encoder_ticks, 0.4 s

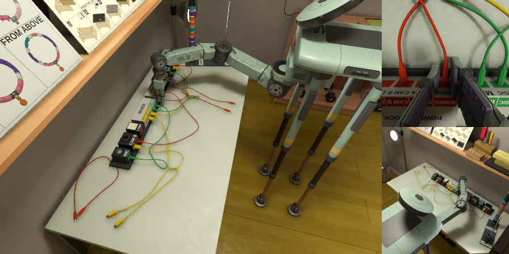R joints 20 105 -95 64 105 -91 39, 853 141 56, 2 0 -100, -9 100 0, 17. Torso joints 582. Base. Camera 353 1127 984, 21 -64 -73, -95 -31 -1
2272,3240,967,2776,3243,1010,2488,17,582,0,0,2048

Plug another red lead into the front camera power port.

2266,3299,1004,2743,3279,938,2483,16,582,0,0,2048
